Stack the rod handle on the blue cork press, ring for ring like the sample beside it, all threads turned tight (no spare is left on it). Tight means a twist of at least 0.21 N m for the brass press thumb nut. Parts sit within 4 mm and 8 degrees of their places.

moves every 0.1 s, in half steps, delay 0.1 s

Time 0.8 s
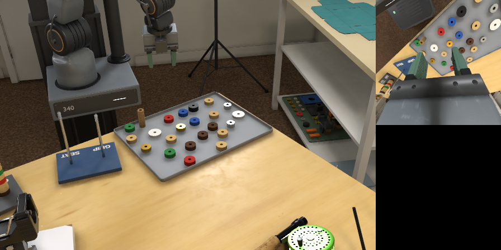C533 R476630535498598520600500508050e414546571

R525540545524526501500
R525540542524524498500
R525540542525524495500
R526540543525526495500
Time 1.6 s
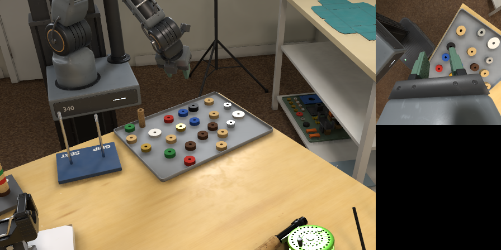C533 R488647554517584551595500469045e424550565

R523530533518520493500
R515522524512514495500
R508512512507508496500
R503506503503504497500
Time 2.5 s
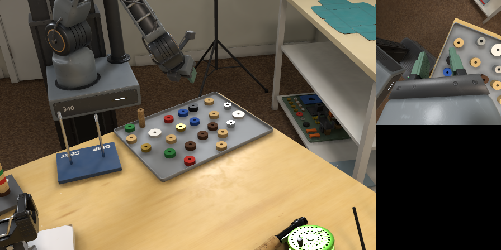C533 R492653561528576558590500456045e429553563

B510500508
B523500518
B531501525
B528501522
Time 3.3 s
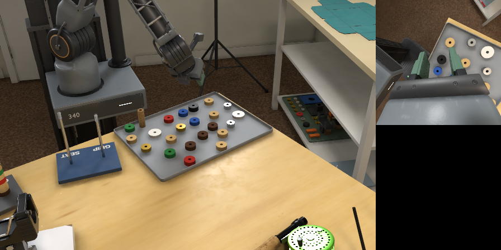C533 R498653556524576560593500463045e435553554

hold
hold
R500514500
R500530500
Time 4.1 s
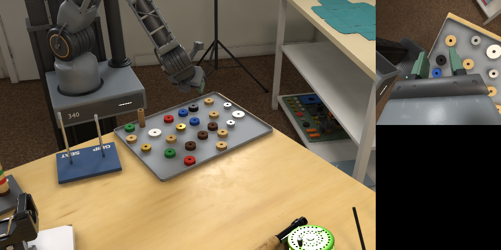C533 R498662555524576560593500462045e440557551

R500516500
hold
hold
hold
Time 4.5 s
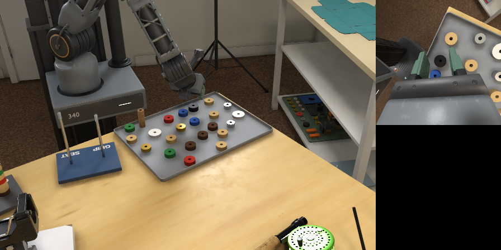C533 R499667555524576560593500462045e443559549

R497522500
R497544500
R499548498
R500536500
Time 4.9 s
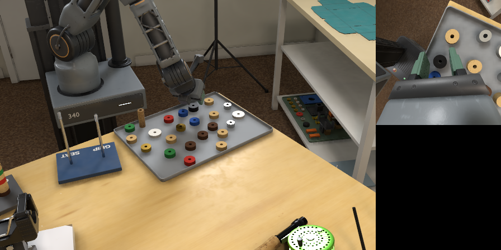C533 R498673555524576560593500462045e446561548

R500520500
R500508500
hold
R500500500500500500494
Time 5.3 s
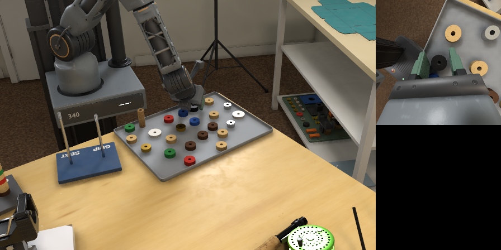C533 R498677555524576560593500462045e449564546

R500498500
hold
hold
R500500500500500500494
hold
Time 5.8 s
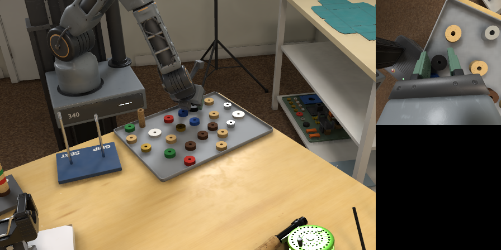C533 R498676555524576560593500462039e449564546

R500500500500500500494
hold
R500500500500500500494
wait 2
R495480497
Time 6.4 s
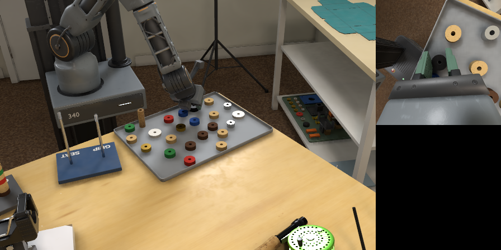C533 R498676555524576560593500462031e449564546

R487456490
R468442475
R450440456
R438440445
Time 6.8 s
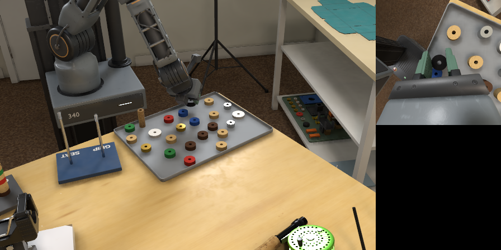C533 R495669553524576560593500462031e443559548

R431444443
R430446442
R428446440
R428446440
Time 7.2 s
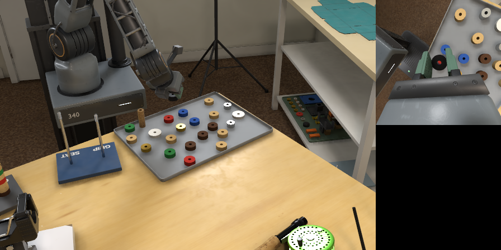C533 R481656541525576560592500462031e429552547

R430446442
R431446440
R430446439
R430446439
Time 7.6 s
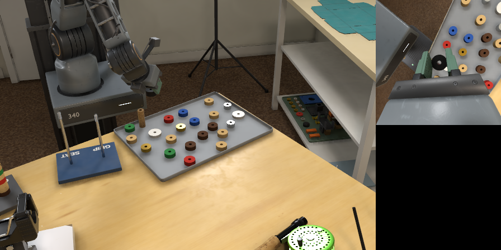C533 R465644528525576560593500462031e417548549

R430446439
R428448440
R427452439
R425460435
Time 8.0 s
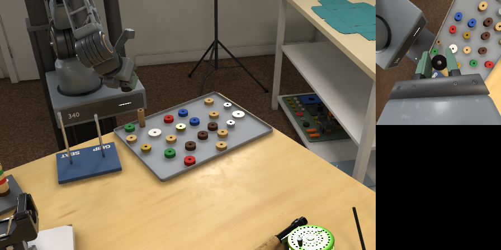C533 R450632515525576560592500462031e411546550

R423470434
R421480431
R419488429
R419498429
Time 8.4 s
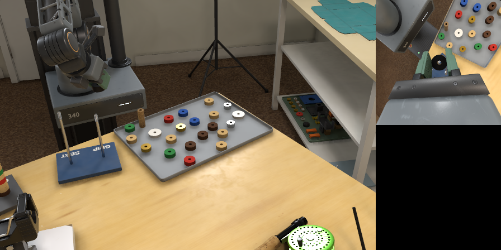C533 R433625501525576560593500462031e407548545

R419504429
R422506432
R429508437
R450516456
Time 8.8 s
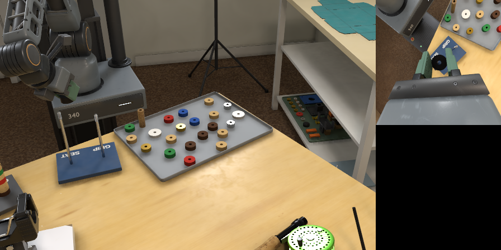C533 R416625486525576560593500462031e402553534

R474524475
R491518489
R497508497
hold
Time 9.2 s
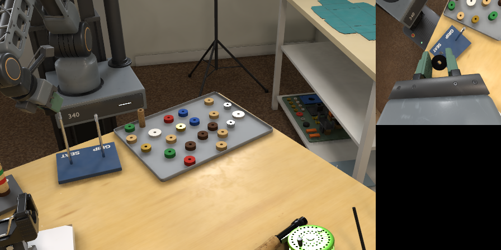C533 R409629480524576560593500462031e400557528

hold
R508500512
R514500522
R515502524
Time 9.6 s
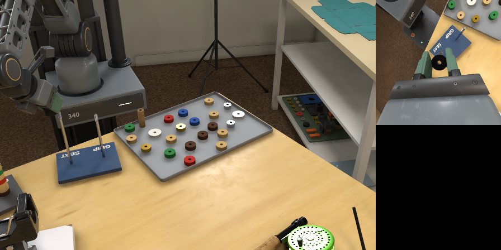C533 R409629481524576560593500462031e400556529

R511506517
hold
R503502503
R500500500
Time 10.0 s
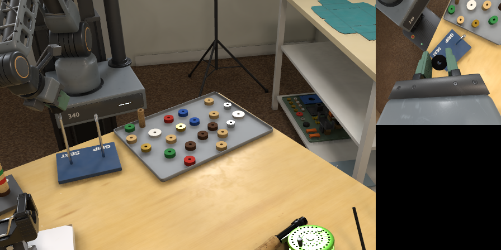C533 R412630485524576560593500462031e401554531

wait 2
R500502500
R500506500
R500508500
R500510500
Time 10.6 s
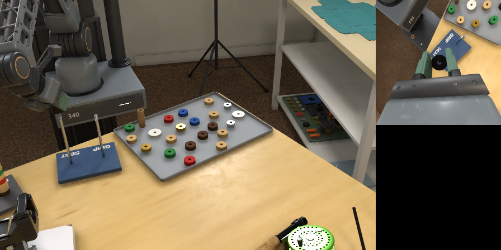C533 R412631485524576560593500462031e401554531

R500510500
R500510500
hold
hold
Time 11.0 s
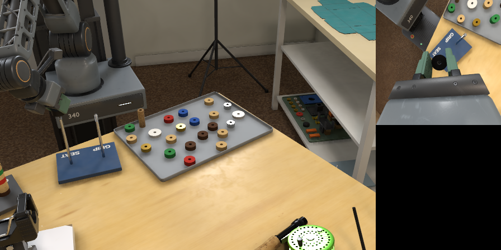C533 R412633485524576560593500462031e401555530

hold
R500526500
R500556500
R500580500
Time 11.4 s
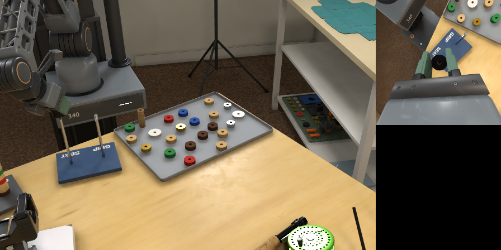C533 R412635485524576560593500462031e401556529

R499590498
R499598498
R500598497
R500592500
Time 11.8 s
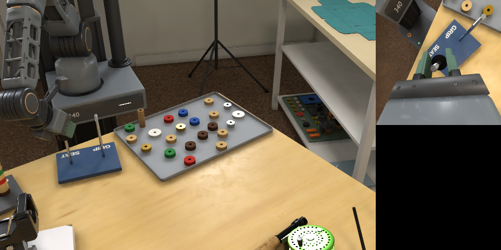C533 R412654485524576560593500462031e401562520

R500580500
R500560500498500501504
R502538499498500501513
R502518499
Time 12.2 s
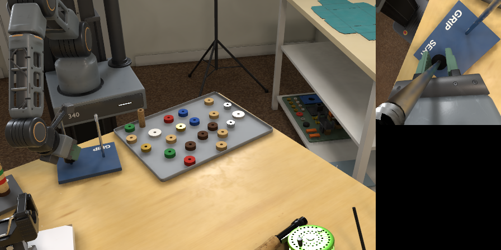C533 R412671485524576560593500463031e401571512

hold
hold
hold
hold
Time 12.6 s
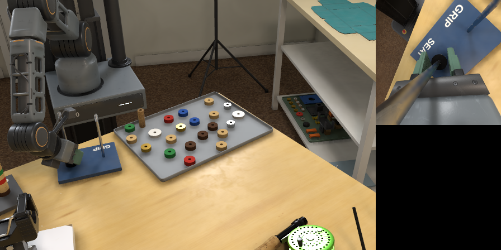C533 R412674485524576560593500463043e401572511

hold
hold
R498476501
R498450501
R500420500
